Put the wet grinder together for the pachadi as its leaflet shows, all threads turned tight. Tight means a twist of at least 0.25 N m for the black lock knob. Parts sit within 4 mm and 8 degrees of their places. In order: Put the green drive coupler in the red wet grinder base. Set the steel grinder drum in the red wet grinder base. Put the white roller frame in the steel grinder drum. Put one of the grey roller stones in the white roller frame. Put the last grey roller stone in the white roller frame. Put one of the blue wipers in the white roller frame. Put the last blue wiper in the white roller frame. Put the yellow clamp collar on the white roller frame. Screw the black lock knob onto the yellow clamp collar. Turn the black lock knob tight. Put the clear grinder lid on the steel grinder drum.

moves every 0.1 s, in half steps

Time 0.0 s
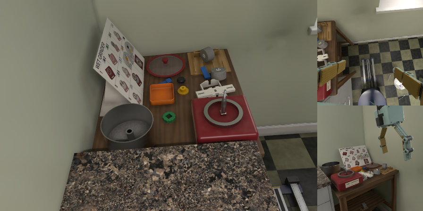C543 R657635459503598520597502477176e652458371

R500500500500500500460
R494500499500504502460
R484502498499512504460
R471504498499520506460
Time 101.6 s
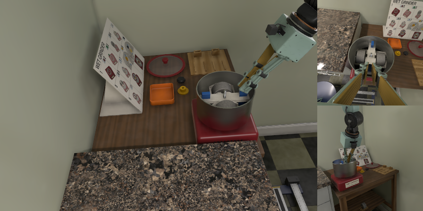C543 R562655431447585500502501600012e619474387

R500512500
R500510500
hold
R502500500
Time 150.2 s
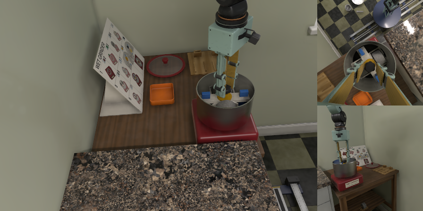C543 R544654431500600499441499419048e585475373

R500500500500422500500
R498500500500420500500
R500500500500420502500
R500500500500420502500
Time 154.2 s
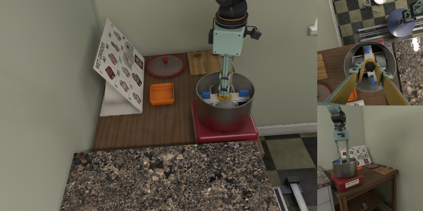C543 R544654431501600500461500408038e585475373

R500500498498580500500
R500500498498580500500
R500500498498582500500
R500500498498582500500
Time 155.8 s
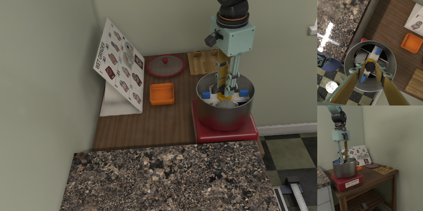C543 R544654431499600500474500597038e585475373

R498500498498580500500
R498500498498580500500
R498500498498580500500
R498500498498580500500
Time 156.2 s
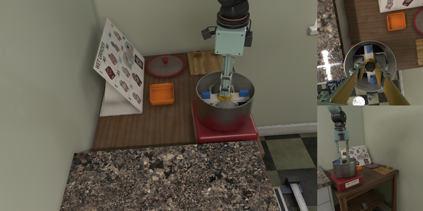C543 R544654431499600500534500594038e585475373

R498500498498572500500
R498500500498542500500
hold
hold
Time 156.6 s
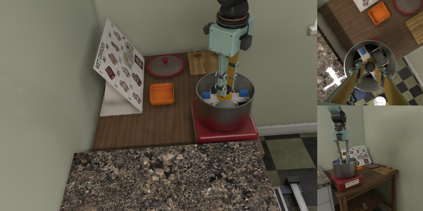C543 R544654431500600500564500577038e585475373

R498500498500500500510
hold
hold
hold
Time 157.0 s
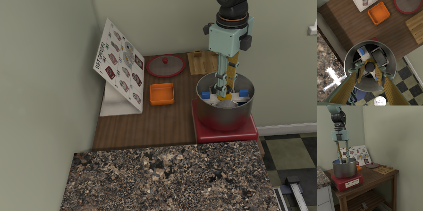C543 R544654431500600500564500577047e585475373

hold
R500500502498478502500
R500500502498446502500
R502500500500424500500
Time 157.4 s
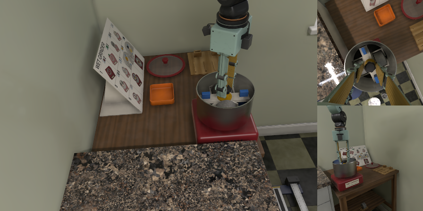C543 R544654431499600499548501588048e585475373

R500500498502420500500
R500500500500420500500
R500500502500420500500
R500500500500420502500
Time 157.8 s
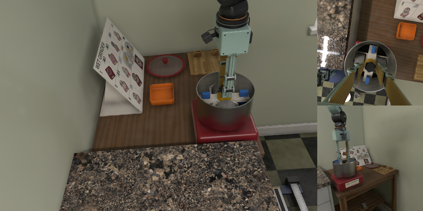C543 R544654431499600499489501599048e585475373

R500500498500420502500
R500500500500420500500
R500500500500420500500
R500500500500420500500
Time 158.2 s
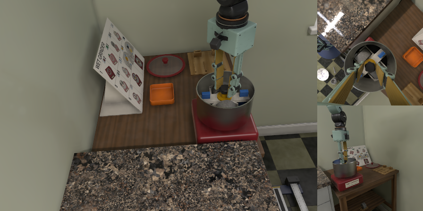C543 R544654431499600499434500575048e585475373

R500500500500420500500
R500502500500422500500
R500500500500422500500
R502498500500420502500
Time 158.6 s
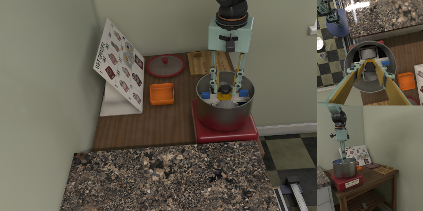C543 R544654431500600499403500524048e585476373

R500500500500420502500
R500500500500420500500
R500500500500420500500
R500500500500420500500
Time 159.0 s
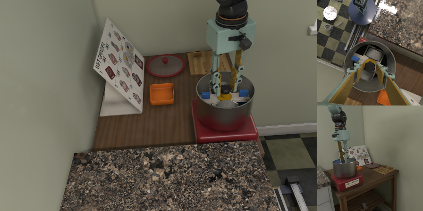C543 R544654431500600499407500464048e585475373

R500500500500420500500
R498500500500420500500
R500500500502420502500
R502500500500422502500
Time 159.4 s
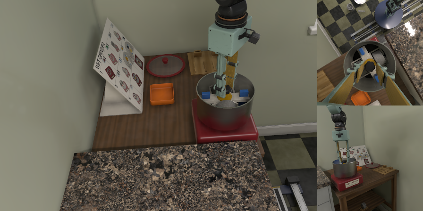C543 R544654431500600499444500417048e585475373

R500500500500432500500
R498502502500460500500
R500500500
hold
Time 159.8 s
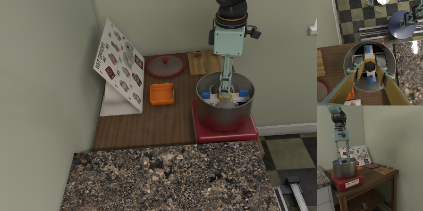C543 R544654431500600499474499403048e585476373

R500500500500502500476
hold
hold
hold
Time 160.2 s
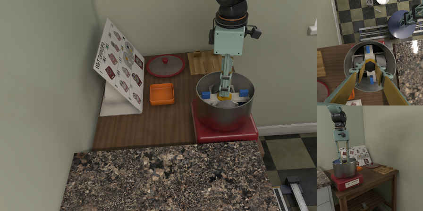C543 R544654431500600499473499404038e585476373

R500500498500510500500
R500500498500542500500
R500500498500570500500
R500500498500582500500
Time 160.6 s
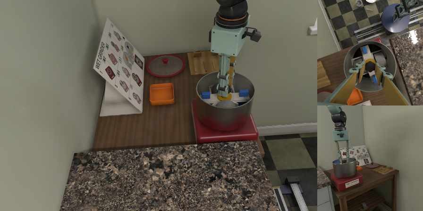C543 R544654431500600499447499415038e585475373

R500500498500582498500
R500500498500582498500
R500500498500584500500
R500500498500584500500
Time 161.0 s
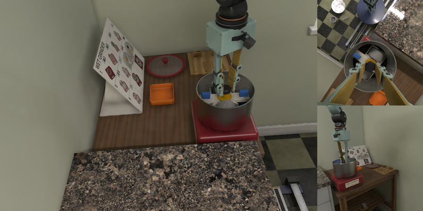C543 R544654431500600499408500461038e585475373

R500500498498584500500
R500500498498584500500
R500500498498582500500
R500500498500582500500
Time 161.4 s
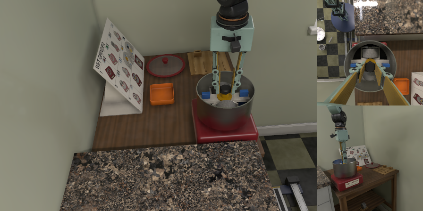C543 R544654431499600499403500522038e585475373

R498500498498584498500
R498500498498584498500
R498500498498582500500
R498500498500558500500
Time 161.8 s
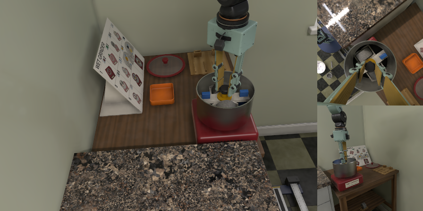C543 R544654431499600499434500575038e585475373

R498500498500530500500
R498500498500514500500
R498500498498512500500
R498500498498512500500
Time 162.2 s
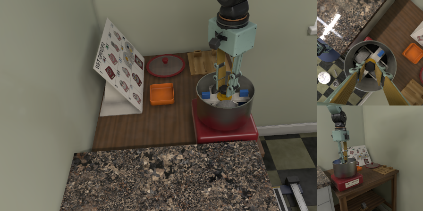C543 R544654431499600499447500585038e585475373

R498500498498512500500
R498500498500518500500
R498500498500526500500
R498500498498530500500
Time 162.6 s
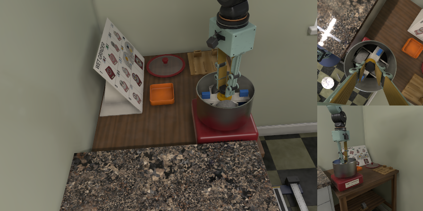C543 R544654431499600500459500591038e585475373

R498500498498532500500
R498500498498534500500
R498500498498534500500
R498500498498532500500
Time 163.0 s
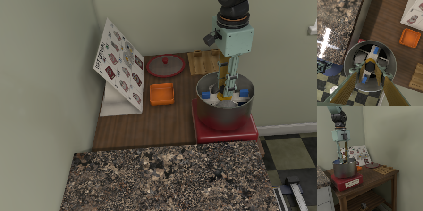C543 R544654431499600500482500598038e585475373

R498500498498532500500
R498500498498526500500
R500498498498518500500
R500498498500514500500
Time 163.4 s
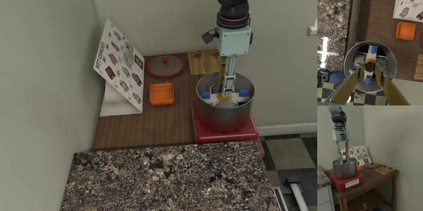C543 R544654431499600500499500600037e585475373

R500498498500514498500
R500498498498514500500
R500498498498512500500
R500498498498510500500
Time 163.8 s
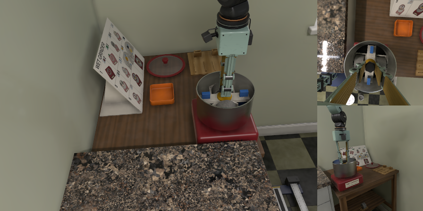C543 R544654431499600500507501600037e585475373

hold
hold
R500500500500500500500
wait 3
R500500500500500500510
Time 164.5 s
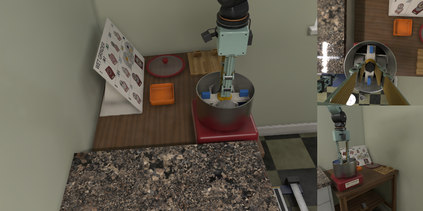C543 R544654431499600500508500600037e585475373

hold
hold
hold
R500492500
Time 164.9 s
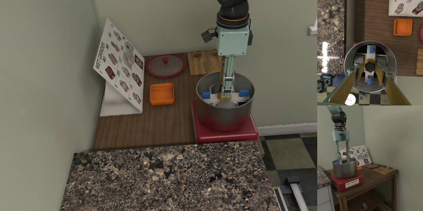C543 R544654431499600500508501600047e585475373

R498460502500502500500
R494430511500502500508
R485422535
R474442558501502504500
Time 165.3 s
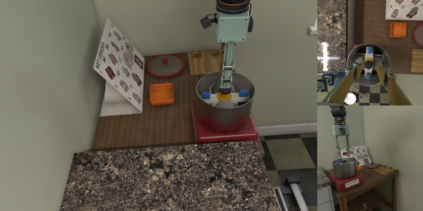C543 R542642434498600500509500600055e589470369

R467476574502508516500
R464504580506512527500
R461524591508512529500
R458530595510510527500
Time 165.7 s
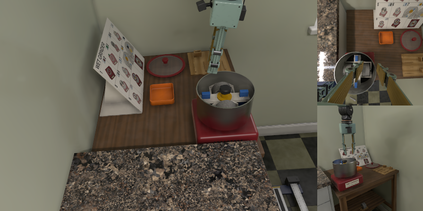C543 R534641451485599503516499599055e591475376

R458532595510510525500
R460530597512510525500
R458530597512510527500
R456532596512510527500
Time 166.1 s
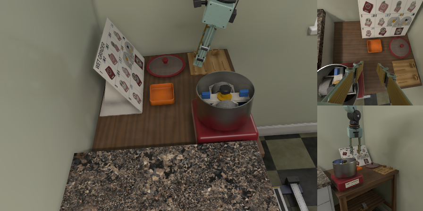C543 R525647471470595510523497597055e591485388

R458532595512510527500
R458532597512510527500
R458532597512510527500
R456532598512510527500
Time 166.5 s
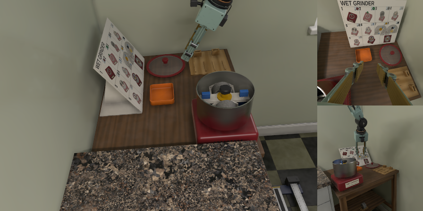C543 R516654491456588517530497595055e591498400

R458530597512510527500
R456530598512510527500
R456530598512510527500
R456530598512512528500
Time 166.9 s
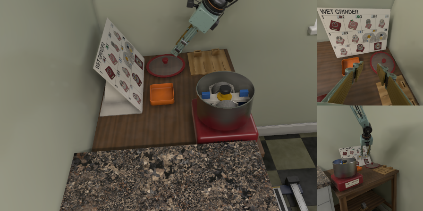C543 R506660511445580524537497593055e590515411

R458530599512512528500
R458530597514512528500
R460530587515512530500
R465534576515514532500
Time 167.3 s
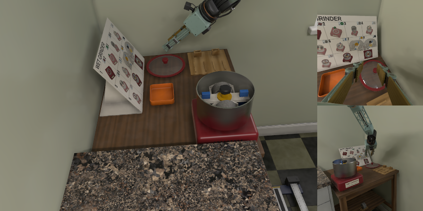C543 R497666531434567532543499590055e589533420

R472550569512510525500
R477572562
R484580541
R491570520
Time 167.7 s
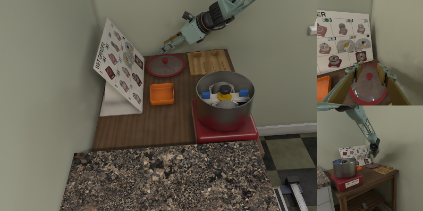C543 R492680543429560536546501589055e588555427

R497542507505504503500
hold
hold
R502502500
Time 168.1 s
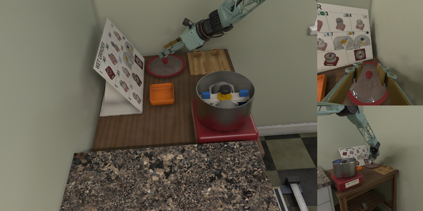C543 R491684543429558539547500588055e587559428

R500506500
R502522502
R502544502500502500500
R502548502
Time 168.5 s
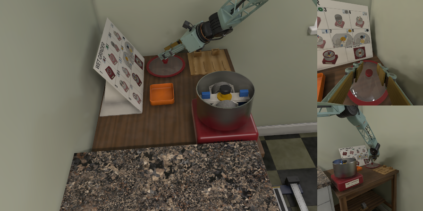C543 R492689544429559539548500588055e587563428

R500536500
R502522502
R500522500
R500514500
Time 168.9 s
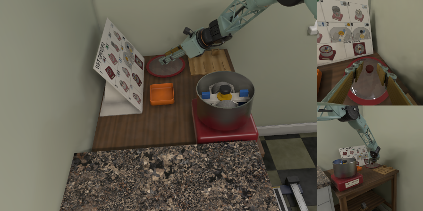C543 R492696544429558539548500588055e587568429

R500504500
hold
R500500500500500498462
hold
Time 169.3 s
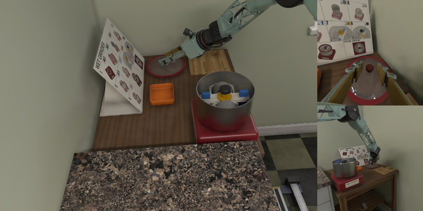C543 R492696544429559539548500588055e586568429

hold
hold
hold
hold
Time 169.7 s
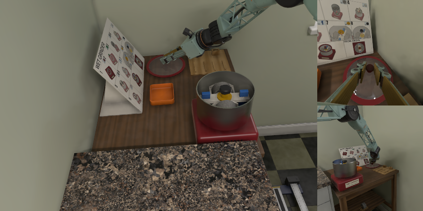C543 R492696544429559539548500588030e586568429

hold
hold
R500466500
R500430500
R502400498
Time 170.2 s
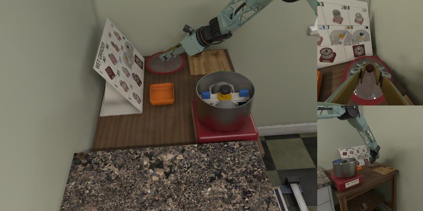C543 R492689544429558540549499587030e587563428

R500394498
R501392494
R508392483
R517404463
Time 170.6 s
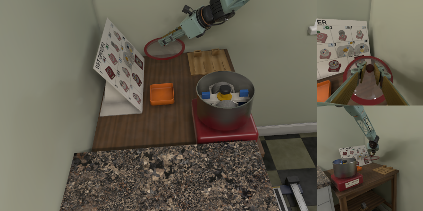C543 R493666542430558540549499587030e589543424

R526418442
R535440424
R541458409
R544474402
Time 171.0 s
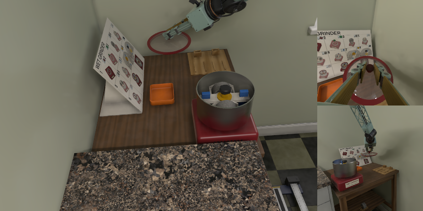C543 R500652527430558542550498587030e592520415

R544480400
R542480401496496499500
R542480401
R543480398
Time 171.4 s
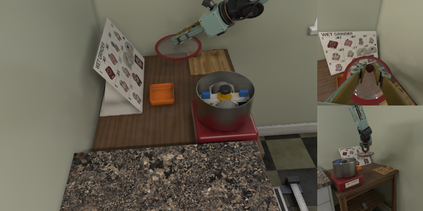C543 R510647507430558542550498586030e597504407

R543482398
R544480400
R542480401
R542480401
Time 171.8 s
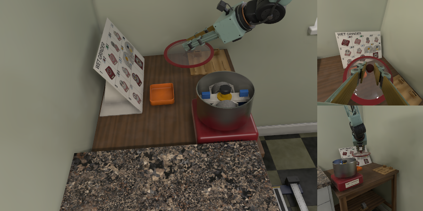C543 R520643486430558542550498586030e601490398

R542480401
R542482401496496499500
R544480400
R542480401
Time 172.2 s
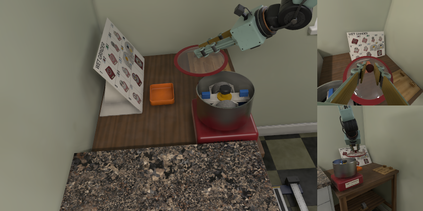C543 R530638465430558542550498587030e606479389

R542480401
R542480401
R544482402
R544492402
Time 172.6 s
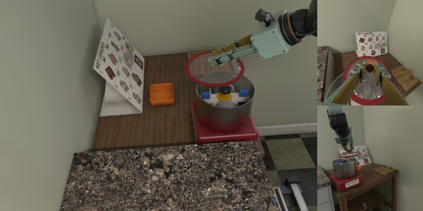C543 R540634444430559541550498587030e610470380

R539504409
R527532437
R511550468
R502540490
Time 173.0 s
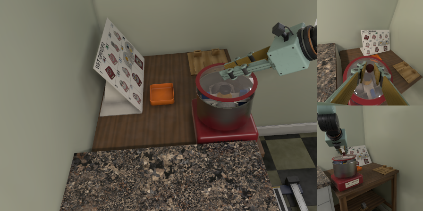C543 R546639430430559541549499587030e611472382

R501516496
hold
R498500500500500498500
hold
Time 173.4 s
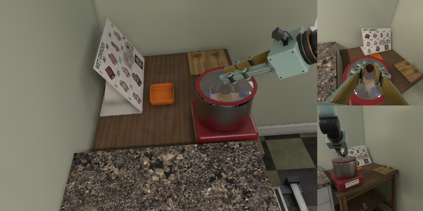C543 R546641430430559540549499587030e611473384

hold
hold
R500506498
R500510498
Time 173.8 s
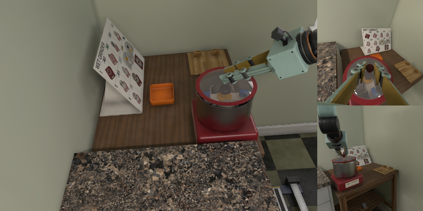C543 R546641429430559540549499587030e610473384

R500512500
R500510500
R500510500
R500510500
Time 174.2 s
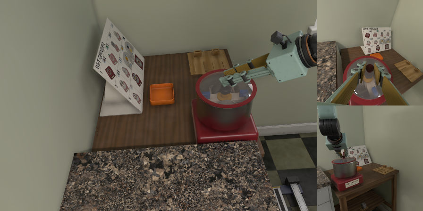C543 R546643429430559540549499587030e609476387

hold
hold
hold
hold
R500502500500500500516
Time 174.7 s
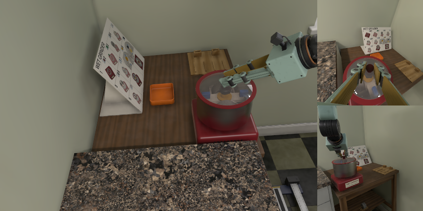C543 R546644429430559540549499587030e609476387

hold
hold
hold
hold
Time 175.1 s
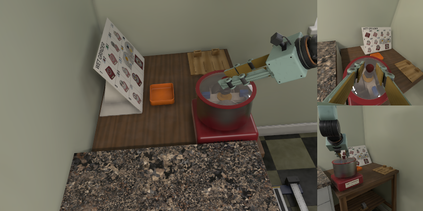C543 R546644429430559540549499587046e609477387

hold
R500496500
R500476500
R504452497500500500540
R509436493500500500540
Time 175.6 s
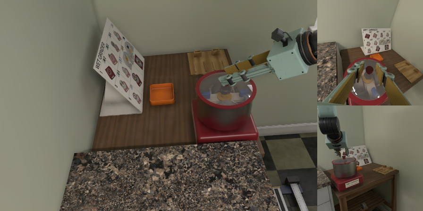C543 R547639429430559540549499587046e611472383

R515430490500500500540
R519424489500500500536
R523422489
R519434491
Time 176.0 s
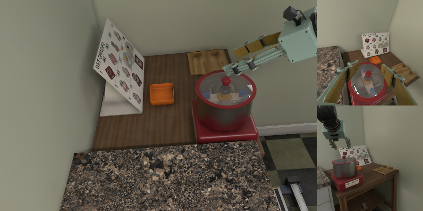C543 R551623427430559540549499587090e619459367

R513452494
R506474497
hold
hold
